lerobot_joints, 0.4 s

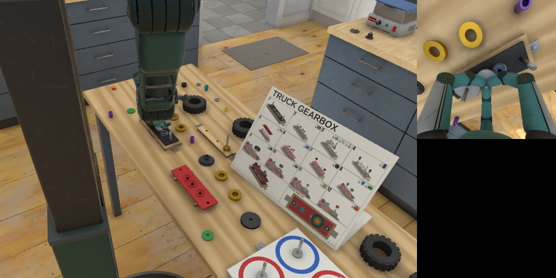R joints -84 22 60 -31 -53 -128, 171 460 38, 0 0 -100, -71 -70 0, 3, tips 0 -10 135, 8 5 136, -8 5 136. Torso joints 811. Base. Camera -57 -584 836, 29 72 -63, 94 -33 5
{"j1.pos": -84.4, "j2.pos": 21.7, "j3.pos": 59.8, "j4.pos": -31.0, "j5.pos": -53.0, "j6.pos": -127.9, "grip.pos": 2, "thumb_x.pos": 0.0, "thumb_y.pos": -10.4, "thumb_z.pos": 135.4, "index_x.pos": 8.5, "index_y.pos": 4.9, "index_z.pos": 135.7, "middle_x.pos": -7.9, "middle_y.pos": 4.6, "middle_z.pos": 135.5, "t1.pos": 811.1, "forward.pos": 0.0, "left.pos": 0.0, "turn_left.pos": 0.0}

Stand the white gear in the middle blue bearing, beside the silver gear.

{"j1.pos": -84.4, "j2.pos": 21.6, "j3.pos": 59.9, "j4.pos": -30.9, "j5.pos": -53.1, "j6.pos": -127.9, "grip.pos": 6, "thumb_x.pos": 0.0, "thumb_y.pos": -12.8, "thumb_z.pos": 135.6, "index_x.pos": 11.3, "index_y.pos": 6.3, "index_z.pos": 136.1, "middle_x.pos": -10.0, "middle_y.pos": 5.6, "middle_z.pos": 135.6, "t1.pos": 810.9, "forward.pos": 0.0, "left.pos": 0.0, "turn_left.pos": 0.0}
